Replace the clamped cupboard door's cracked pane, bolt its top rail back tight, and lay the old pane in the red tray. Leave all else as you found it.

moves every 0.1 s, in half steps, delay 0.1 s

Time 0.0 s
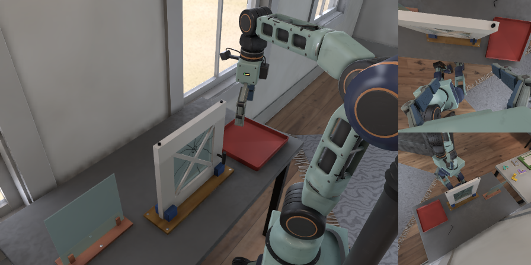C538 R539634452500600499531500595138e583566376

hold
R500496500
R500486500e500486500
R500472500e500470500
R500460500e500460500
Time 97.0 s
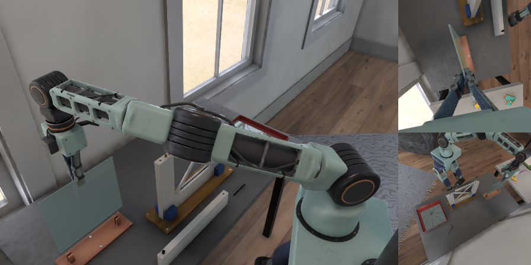C538 R423654401502600498577497437003e501586364

R557430547
R567434555502500500500
R572438556
R572438556
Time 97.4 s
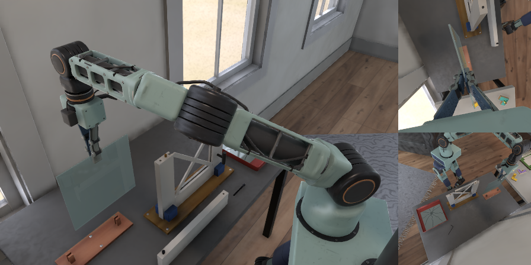C538 R437641412501600499578498437003e508574363

R570440559
R570438559e528464508
R570438557500500500500
R569438555
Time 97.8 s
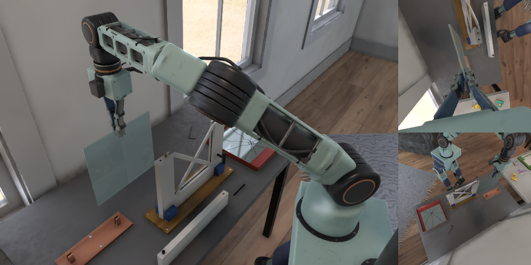C538 R452628424501600498578498437003e514564365

R570438559502500500500
R570440557
R570438557
R572438556500500502500
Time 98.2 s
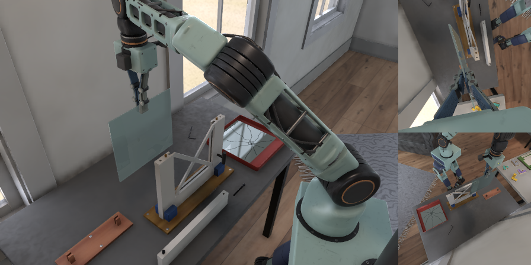C538 R467616437501600499578499438003e521556370

R570438557e526476525
R571440554502500500500e522482526
R575448551
R581458542
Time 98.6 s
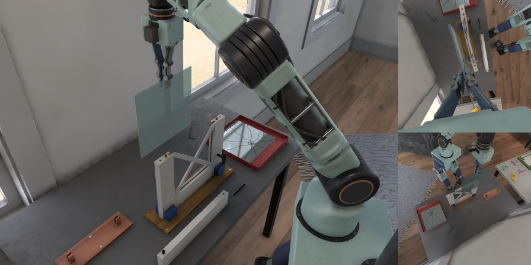C538 R483604450500600500578500438003e527551376

R580476528
R570492513
R548498504
R529498500
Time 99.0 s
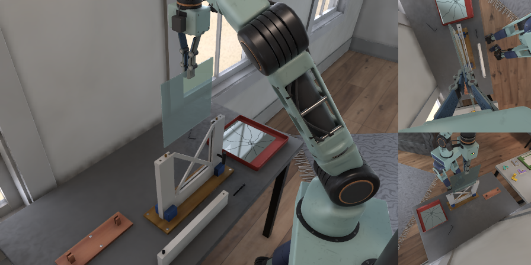C538 R498602454500600500578500438003e534546376

R513496501
R504496499
hold
hold
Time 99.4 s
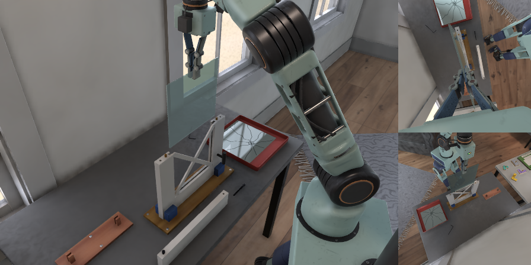C538 R499602454500600500578500438003e535545375

hold
R500498498
R502502498
R501504496500500502500
R501504496
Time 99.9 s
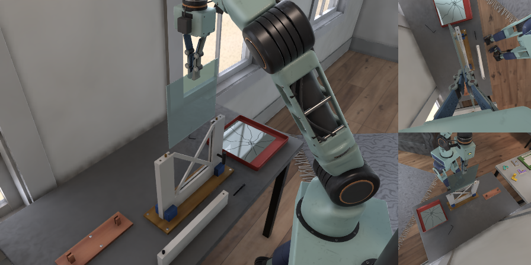C538 R499603454500600500578500438003e535545374

R501504496
R500504498
R500506498
R502506498
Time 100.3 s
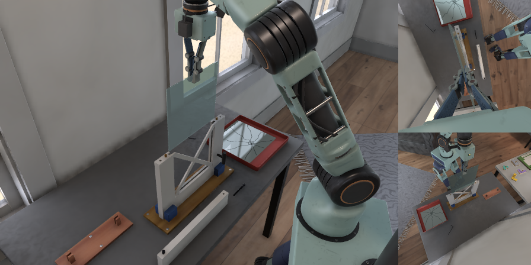C538 R499605453499600500578501438003e535545374

R502506498
R500504500
R500504500
R502506498
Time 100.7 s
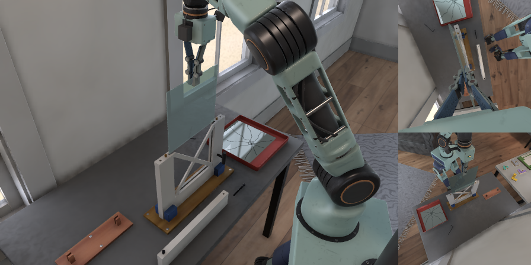C538 R499607453499600500578501438003e535545373

R502506498e492504493
R500504500e493504495
R500506500
R502506500
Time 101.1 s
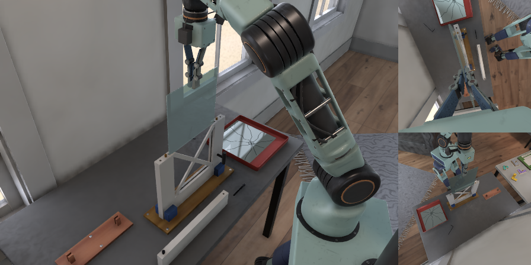C538 R499610453500600500578500438003e534546373

R502504500
R500504500
R500504500
hold
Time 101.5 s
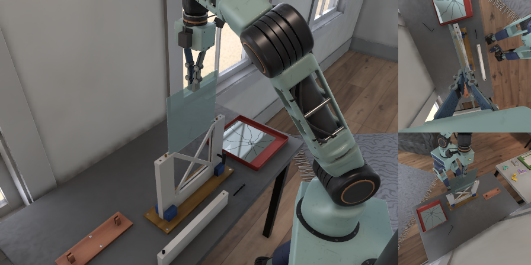C538 R499612453499600500578500438003e533546372

R502496498
hold
hold
R500496500
